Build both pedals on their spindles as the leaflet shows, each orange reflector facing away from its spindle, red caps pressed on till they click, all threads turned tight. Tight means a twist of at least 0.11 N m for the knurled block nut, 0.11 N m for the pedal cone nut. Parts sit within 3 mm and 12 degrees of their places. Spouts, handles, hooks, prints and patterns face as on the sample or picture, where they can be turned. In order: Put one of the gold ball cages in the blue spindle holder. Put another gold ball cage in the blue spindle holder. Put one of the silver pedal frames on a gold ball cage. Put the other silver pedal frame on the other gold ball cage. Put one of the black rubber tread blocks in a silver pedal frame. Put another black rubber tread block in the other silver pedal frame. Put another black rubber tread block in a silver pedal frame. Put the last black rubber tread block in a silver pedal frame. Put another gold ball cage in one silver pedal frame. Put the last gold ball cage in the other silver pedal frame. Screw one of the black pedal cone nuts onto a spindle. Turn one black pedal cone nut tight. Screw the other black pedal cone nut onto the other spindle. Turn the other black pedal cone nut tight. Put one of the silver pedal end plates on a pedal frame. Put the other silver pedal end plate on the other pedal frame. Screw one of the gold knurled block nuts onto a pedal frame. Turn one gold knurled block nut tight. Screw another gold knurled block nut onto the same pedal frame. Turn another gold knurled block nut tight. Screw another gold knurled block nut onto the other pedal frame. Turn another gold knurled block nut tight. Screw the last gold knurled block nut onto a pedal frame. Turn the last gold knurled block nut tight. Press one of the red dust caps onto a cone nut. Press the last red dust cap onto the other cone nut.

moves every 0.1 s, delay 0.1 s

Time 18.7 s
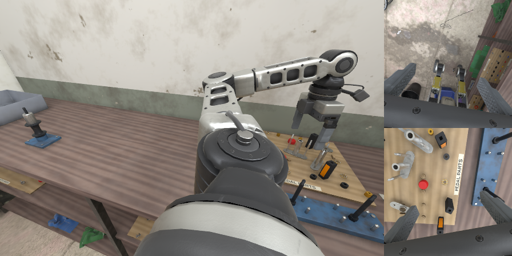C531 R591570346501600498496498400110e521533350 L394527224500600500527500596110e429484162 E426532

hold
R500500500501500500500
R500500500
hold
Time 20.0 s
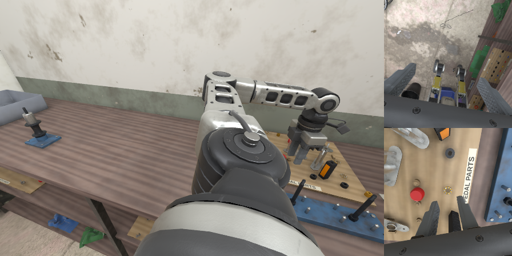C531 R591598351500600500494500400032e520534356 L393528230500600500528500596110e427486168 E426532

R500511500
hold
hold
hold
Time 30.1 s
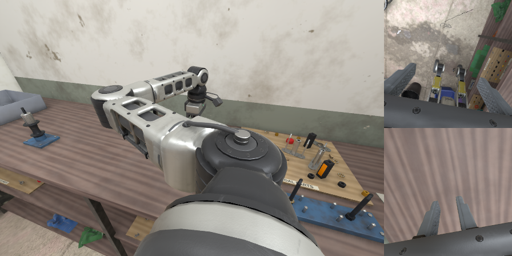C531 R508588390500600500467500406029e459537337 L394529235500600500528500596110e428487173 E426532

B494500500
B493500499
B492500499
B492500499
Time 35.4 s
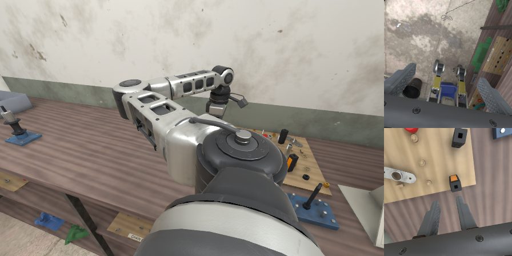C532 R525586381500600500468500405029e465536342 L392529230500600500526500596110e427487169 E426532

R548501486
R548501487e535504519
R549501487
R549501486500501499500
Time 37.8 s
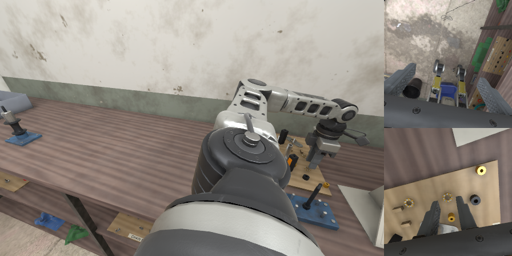C531 R612609360500600499464499407029e542539355 L394529234500600500527500596110e428486172 E426532

R500514501
R500507501
R500502500
hold
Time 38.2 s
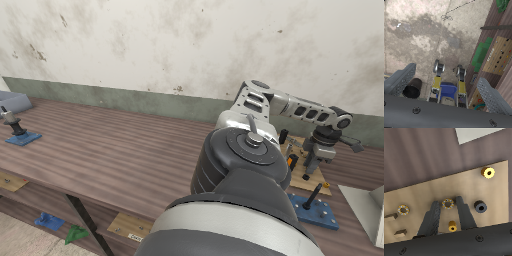C531 R612612360500600499464499407029e542539355 L394529234500600500527500596110e428486172 E426532

R500500500501500500483
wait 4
R500500500500500500490
hold
hold
R499484500
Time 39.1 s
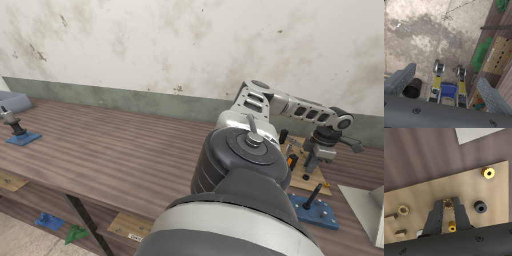C531 R612612360500600500464500407020e542539355 L394529234500600500527500596110e428486172 E426532

R496469500
R487462500
R476461499
R466465496499499500500
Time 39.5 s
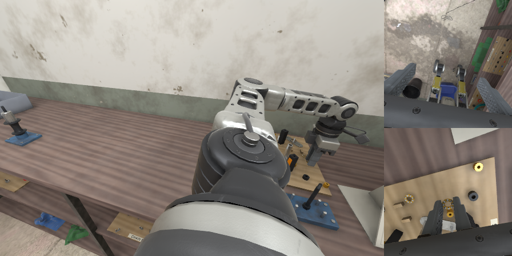C531 R609601360500600500463500407020e537537357 L394529234500600500527500596110e428486172 E426532

R461471491
R462476483
R464479475
R471481467e478503502
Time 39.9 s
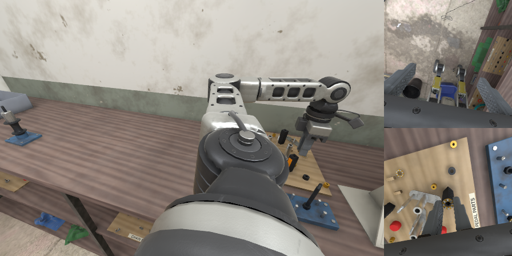C531 R593588356501600500464500407020e521535360 L394529234500600500527500596110e428486172 E426532

R480482460
R489483457500499501500
R495485456
R500488457
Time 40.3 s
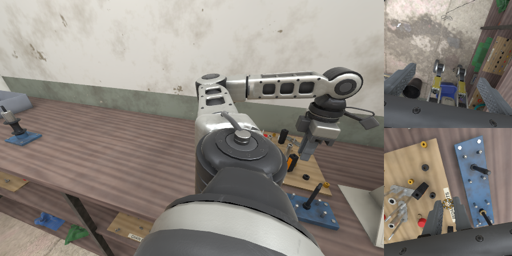C532 R581579338500600500466501406020e513536358 L392529230500600500526500596110e427487169 E426532

R503492461
R504499470
R503505479499500500500
R501506489
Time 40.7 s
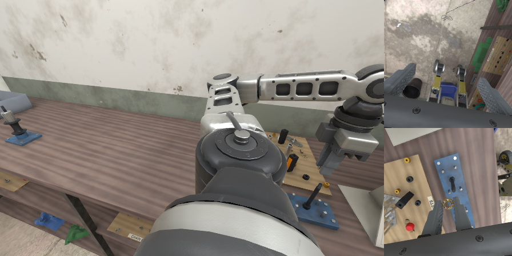C532 R582576321500600501466501406020e521536357 L392529230500600500526500596110e427487169 E426532

hold
hold
hold
hold
R501508500
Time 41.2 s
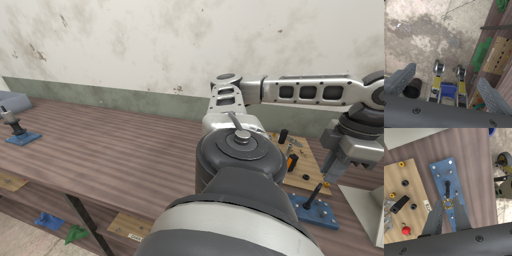C532 R582578318500600500466500406020e523536357 L392529230500600500526500596110e427487169 E426532

R501517500
R501517501
R500512501
R500509500
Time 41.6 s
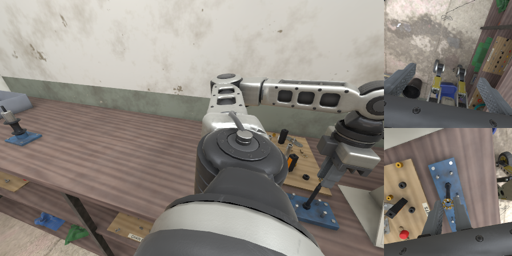C532 R582583318500600500466500406020e522536357 L392529230500600500526500596110e427487169 E426532

R500507500
R500504500
hold
hold
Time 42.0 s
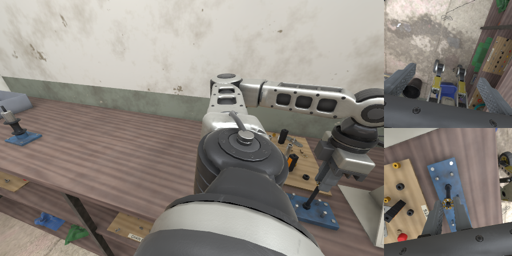C532 R582586318500600500466500406020e522536357 L392529230500600500526500596110e427487169 E426532

R500512500
R500524500
R500529500
R501529500
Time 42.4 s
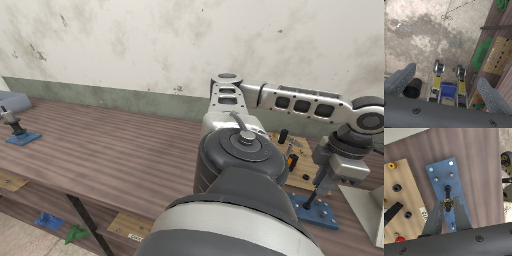C532 R582591318500600500466500406020e522536357 L392529230500600500526500596110e427487169 E426532

R501526500
R500521500
R500515500
R500509500
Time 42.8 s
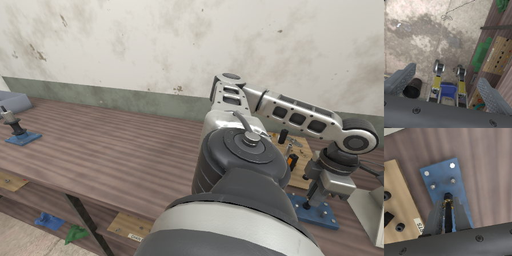C532 R582603318500600500466500406019e523536357 L392529230500600500526500596110e427487169 E426532

R500505500
hold
hold
hold
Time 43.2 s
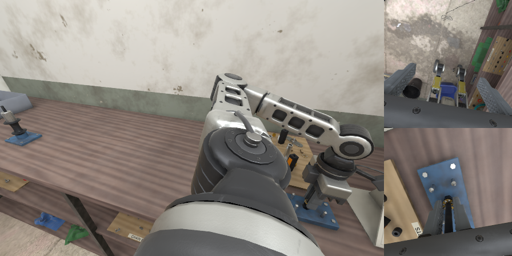C532 R582605318500600500466500406018e523536357 L392529230500600500526500596110e427487169 E426532

R500499500500500500511
hold
hold
hold
hold
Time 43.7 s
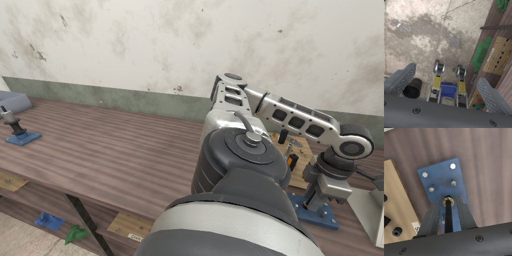C532 R582605318500600500466500406029e523536357 L392529230500600500526500596110e427487169 E426532

hold
R500485500
R500470500
R499462500
R499461501
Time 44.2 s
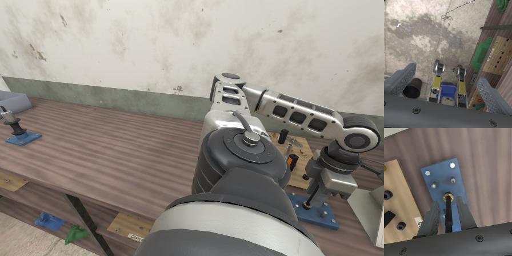C532 R582596318500600500466500406029e521536357 L392529230500600500526500596110e427487168 E426532

R500461505
R501463511500502500500
R500474527500504500500
R500486542500506501500
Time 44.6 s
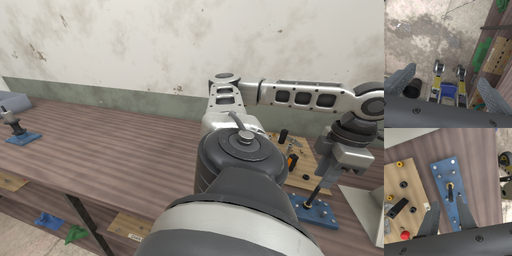C532 R582580322501600500464500407029e519535358 L392529230500600500526500596110e427487169 E426532

R500495550500507500500e484503502
R500499551501508500500
R499502551501508500500
R500503551501507500503
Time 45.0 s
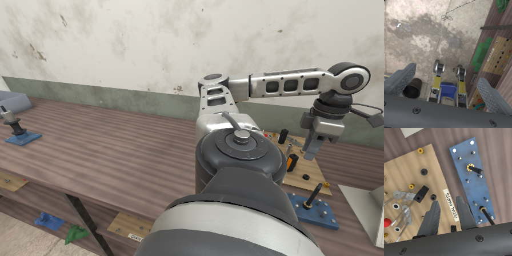C532 R582577344500600500454500411029e512536358 L392529230500600500526500596110e427487169 E426532

R500504551500507500500
R500504550500508500500
R500504548501508500500
R500505546501507500500
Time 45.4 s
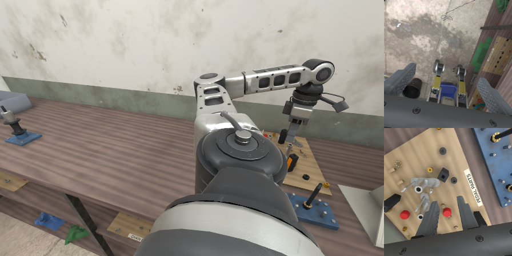C532 R582579364500600499446499416032e511536358 L392529230500600500526500596110e427487169 E426532

R500507543501506500500
R500509539501506500500
R501512529501505500500
R501513519501503500500
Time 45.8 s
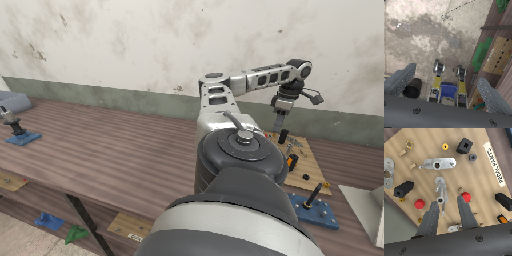C532 R582583385500600500437499422032e516535358 L392529230500600500526500596110e427487169 E426532

R501508510
R500502503500501499500
hold
R500500499500500500500
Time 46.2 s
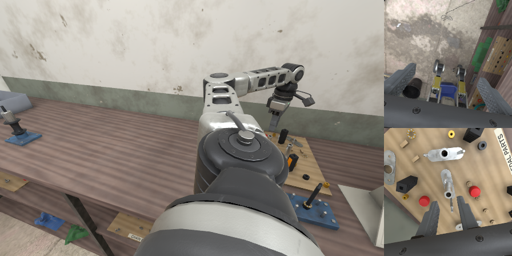C532 R582585388500600500435500424032e516536358 L392529230500600500526500596110e427487169 E426532

R501502499
R500511499
R500521499
R500525500
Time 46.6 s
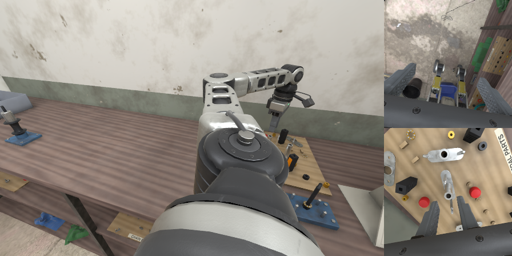C532 R582589388500600500435500424032e516536358 L392529230500600500526500596110e427487169 E426532

R500525500
R500521500
R500515500
R500508500
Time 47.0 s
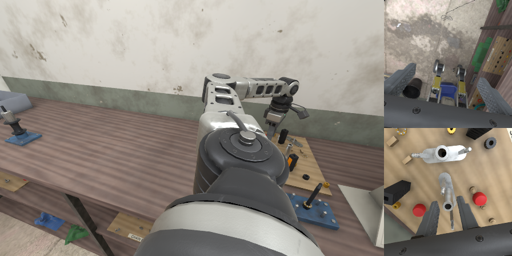C532 R582598388500600500435500424032e517536358 L392529230500600500526500596110e427487169 E426532

hold
hold
R500500500500500500477
hold
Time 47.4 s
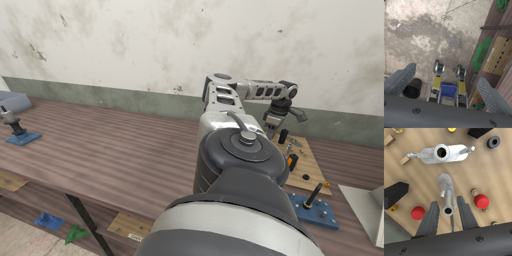C532 R582600388500600500435500424032e517536358 L392529230500600500526500596110e427487169 E426532

hold
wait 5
R499500500
hold
hold
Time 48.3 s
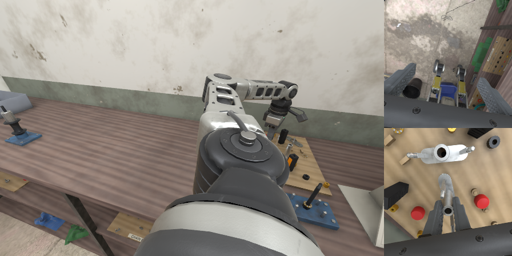C532 R582600388500600500435500424018e517536358 L392529230500600500526500596110e427487169 E426532

hold
R500484500
R500468500
R500460500
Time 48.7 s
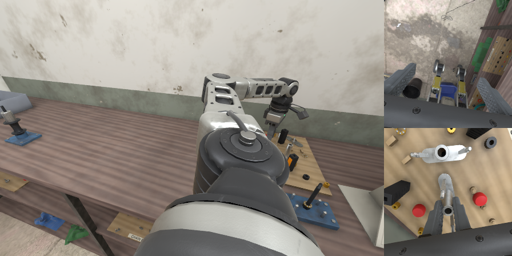C532 R581593388500600500435500424018e516536358 L392529230500600500526500596110e427487168 E426532

R501459498
R503461487500499500500
R505466475
R506475462500498500500e499503501
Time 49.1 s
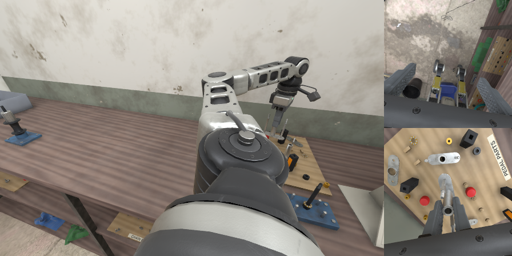C532 R583576382500600500436500423018e516535358 L392529230500600500526500596110e427487168 E426532

R506484453
R504489449500498500500
R502492447499498500500
R501493446499498500500
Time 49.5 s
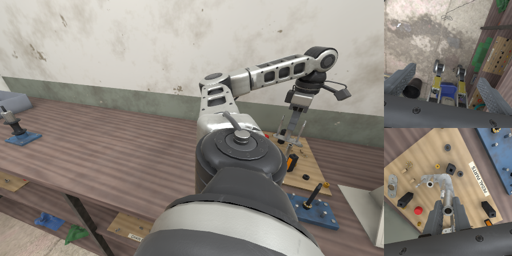C532 R584571364500600501438501421018e515536358 L392529230500600500526500596110e427487168 E426532

R500494446499498500500
R502495446499498500500
R503494446499498501500
R505494447499498501500
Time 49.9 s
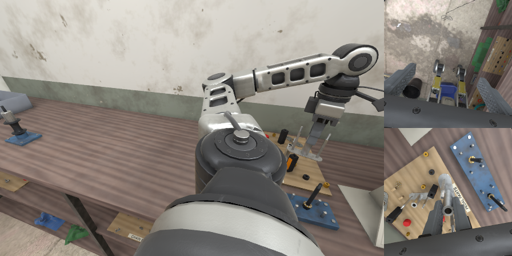C532 R585568337500600500441500419018e520536357 L392529230500600500526500596110e427487169 E426532

R508494447499498500500
R513494448499498500500
R517494450500498500500
R521495454500498500500
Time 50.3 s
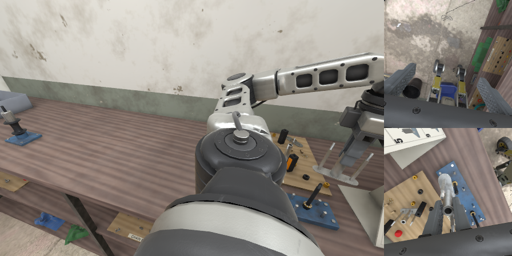C532 R591565314500600500443500418018e536535354 L392529230500600500526500596110e427487169 E426532

R524496458500498500500
R526498463499498500500
R527501468499498499500
R523506476500498499500
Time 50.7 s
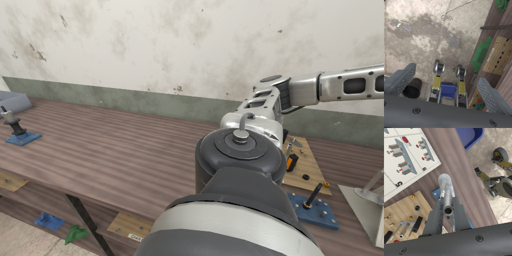C532 R600564299500600500446500416018e550535347 L392529230500600500526500596110e427487169 E426532

R517509485
R509506493
hold
R500500500
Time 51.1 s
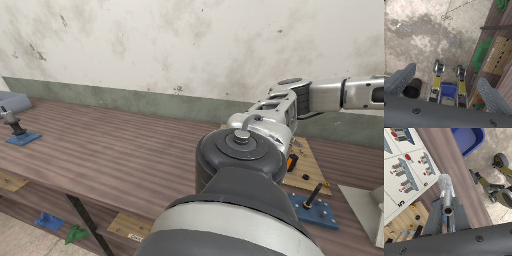C532 R607567294500600500447500415018e558535341 L392529230500600500526500596110e427487169 E426532

hold
B500500501
B501500510
B502500526
R499499501 L499500499 B503500543
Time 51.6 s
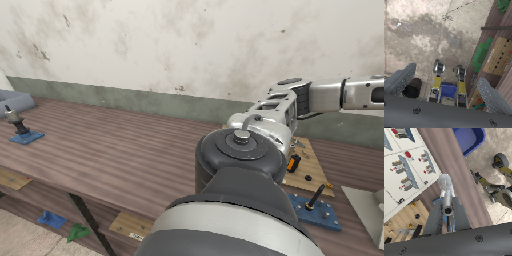C532 R605567296500600500449500414018e555535343 L392529228500600500524500597110e428487167 E426532

B503500555
L500500499 B503500560
R499500500 B503500558
B503500550
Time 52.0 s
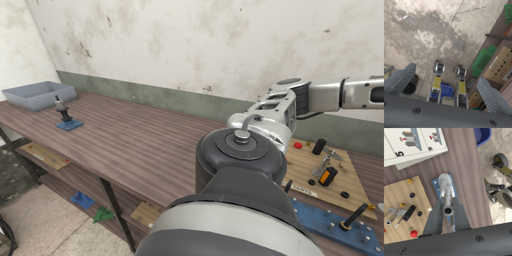C532 R606565294500600500448500414018e559533339 L393527226500600500525500597110e428484167 E426532

R500500500 B503500536
B502500518
R501499499 L500500501
hold
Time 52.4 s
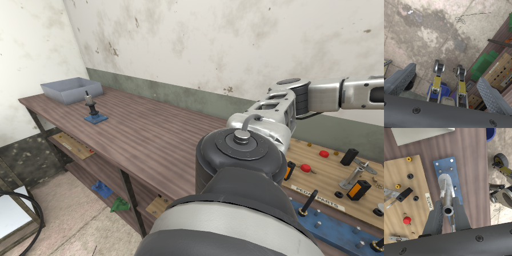C531 R607566289500600500446500416018e559534337 L393528227500600500527500596110e428486165 E426532

hold
R500500500
hold
hold
R501506499
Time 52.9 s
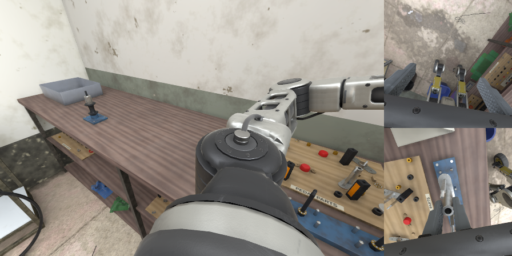C531 R608566289500600500446500416018e559534337 L393528227500600500527500596110e428486165 E426532

R502513498500501500500
R501512499
R501508500
R500507500
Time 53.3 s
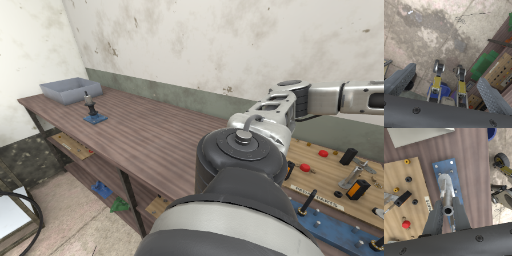C531 R608571288500600500446500416018e559536337 L393528227500600500527500596110e427486165 E426532

R500506500
R500503500
hold
hold
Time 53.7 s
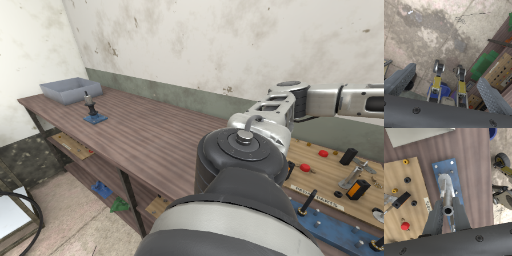C531 R608573288500600500446500416018e558536338 L393528227500600500527500596110e427486165 E426532

R500512500
R500525500
R500530500
R500529500
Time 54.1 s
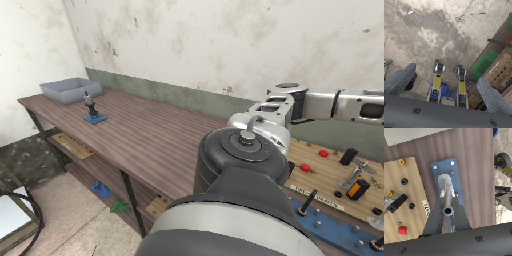C531 R608582289500600500446500416018e557538338 L393528227500600500527500596110e428486165 E426532

R500526500
R500522500
R500516500
R500510500
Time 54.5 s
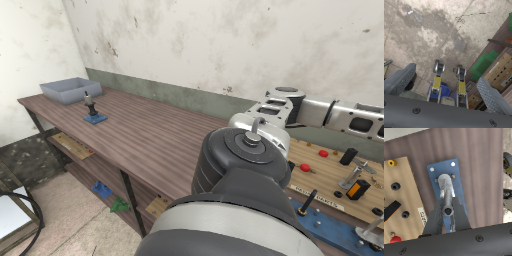C531 R608592288500600500446500416018e557540339 L393528227500600500527500596110e427486165 E426532

hold
hold
hold
R500500500500500500510
R500500500500500500508
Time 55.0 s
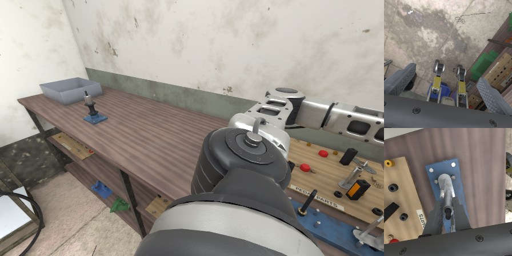C531 R608593288500600500446500416024e557540339 L393528227500600500527500596110e427486165 E426532

hold
hold
hold
hold
R500486500
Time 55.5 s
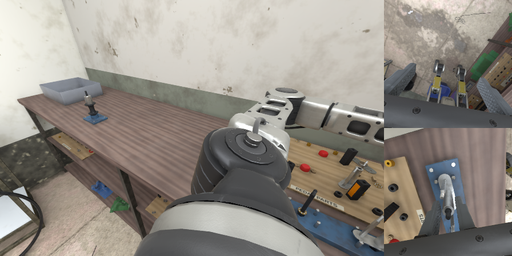C531 R608593288500600500446500416026e557540339 L393528227500600500527500596110e427486165 E426532

R501471501
R503466506500497500500
R507469512500493500500
R511479520500488500500
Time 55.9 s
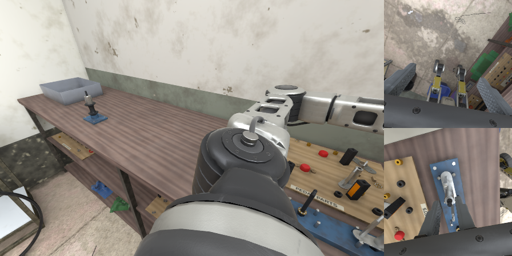C531 R609581290501600500448500414026e557537339 L393528227500600500527500596110e428486165 E426532

R514490525500485500503
R516497528500483500500
R516499528500483500500
R516500528500483500500
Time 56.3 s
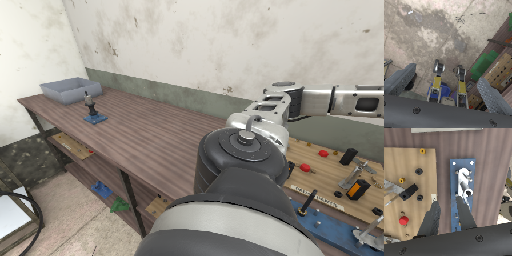C531 R615577300500600500467500406029e556537339 L393528227500600500527500596110e428486165 E426532

R516502528500483500500
R516503528501483500500
R516503528501484500500
R516502528500484500500
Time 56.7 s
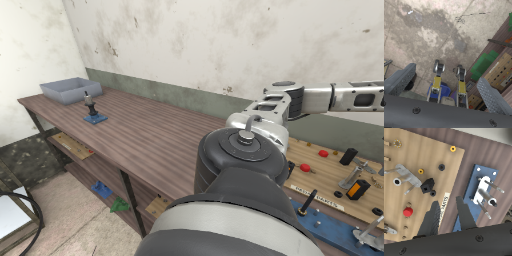C531 R623578314500600500496500400029e557537339 L393528227500600500527500596110e428486165 E426532

R516503528500483499503
R516504528501483499500
R516505528501484500500
R516507527500484500500
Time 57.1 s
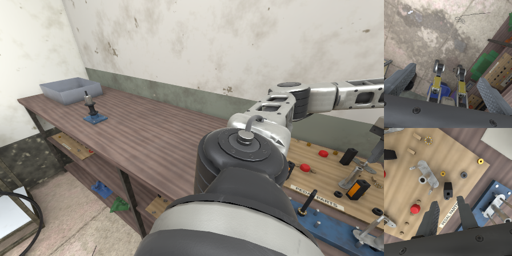C531 R630579326500600500521500402032e560537336 L393528227500600500527500596110e428486165 E426532

R515509526500484500500
R511511520500488500500
R507511513501492499500
R504508507501496499500
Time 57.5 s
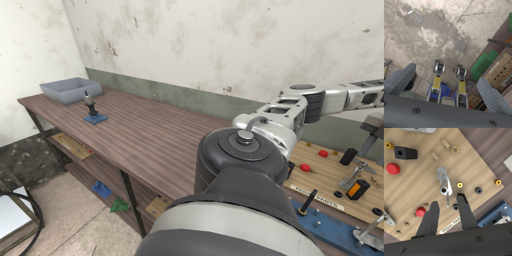C531 R635583336500600499540499408032e564537333 L393528227500600500527500596110e427486165 E426532

hold
hold
hold
hold
R500511500
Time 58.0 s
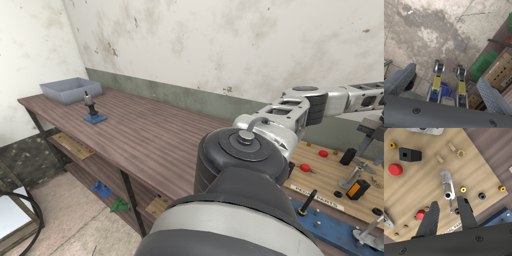C531 R636585338500600500543500410032e564537332 L393528227500600500527500596110e428486165 E426532

R499522499
R499526500
R500524500
R500520500
